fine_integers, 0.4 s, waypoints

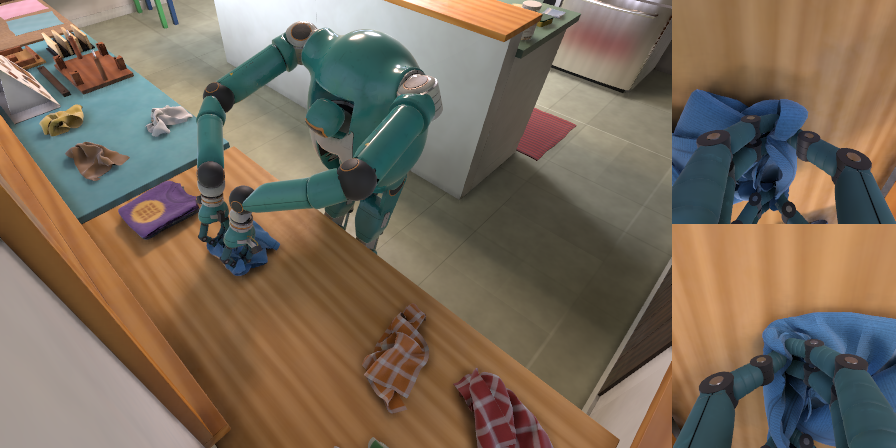R 567 -42 820, 23 7 -97, -97 -5 -23, 0, tips 0 -6 142, 12 8 144, -12 7 144. L 567 75 830, 25 -7 -96, 97 3 25, 1, tips 0 8 142, 12 -11 145, -12 -10 145. Base. Camera 827 775 1761, -46 -49 -74, -73 68 0
56719,-4154,82008,-21240,20137,-1781,0,0,-575,14182,1152,799,14428,-1152,722,14431,56739,7537,83047,20296,20719,1819,128,0,801,14229,1152,-1069,14457,-1151,-1005,14473,0,0,0

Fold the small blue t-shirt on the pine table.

57162,-4102,81645,-21331,20221,-1606,12,0,1023,13385,1152,-499,13830,-1152,-676,13837,57069,7628,82816,20196,20662,1632,0,0,-1336,12982,1152,741,13653,-1151,810,13573,-1,-2,0
